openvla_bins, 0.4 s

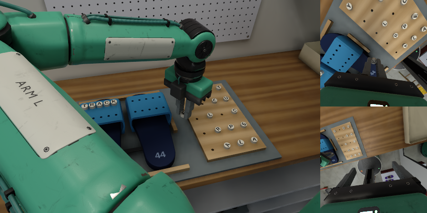R 415 -207 472, -3 72 69, 99 -9 13, 110. L 63 14 645, -2 72 69, 72 49 -49, 15. Camera 565, 3 -72 -69

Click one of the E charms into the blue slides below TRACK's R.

128 128 128 128 128 128 255 60 118 118 126 156 154 1
